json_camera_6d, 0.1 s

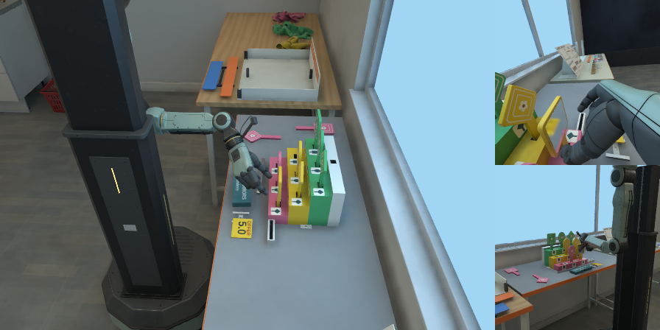R 65 62 1280, 68 67 31, -18 56 -81, 50, tips 20 9 148, 20 103 149, 8 53 89, -13 48 79. Base. Camera 994, -1 -78 -63
{"arm": {"position": [0.065, 0.062, 1.280], "rotation": [0.713, -0.494, -0.497, -0.177, 0.559, -0.810], "gripper": 0.050, "thumb": [0.020, 0.009, 0.148], "index": [0.020, 0.103, 0.149], "middle": [0.008, 0.053, 0.089], "ring": [-0.013, 0.048, 0.079]}, "base": [0.000, 0.000, 0.000]}

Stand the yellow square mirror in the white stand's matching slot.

{"arm": {"position": [0.072, 0.043, 1.265], "rotation": [0.811, -0.393, -0.434, -0.162, 0.562, -0.811], "gripper": 0.065, "thumb": [0.021, -0.003, 0.149], "index": [0.020, 0.114, 0.150], "middle": [0.008, 0.052, 0.089], "ring": [-0.013, 0.048, 0.079]}, "base": [0.000, 0.000, 0.000]}
